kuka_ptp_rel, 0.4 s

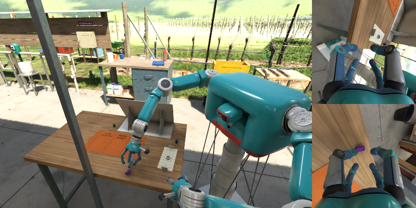R joints 85 26 -110 57 102 -28 58, 649 -103 66, 42 28 -86, 90 -23 36, 43, tips 0 -28 124, 29 0 123, 0 29 123, -28 0 123. L joints 50 45 -55 82 -69 64 -26, 478 132 105, -12 -72 -68, 62 -59 52, 43, tips 0 29 123, 28 0 123, 0 -28 123, -28 0 123. Torso joints 490. Base. Camera 713 516 762, -30 -83 -48, -94 35 -1

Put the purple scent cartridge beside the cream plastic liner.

R: PTP_REL {A1 -0.08, A2 -0.50, A3 -0.19, A4 -0.57, A5 -0.81, A6 -0.05, A7 2.45}
R: GRIP(42.8)
L: PTP_REL {A1 -0.02, A2 0.01, A3 0.02, A4 -0.03, A5 0.03, A6 0.02, A7 -0.06}
L: GRIP(43.9)
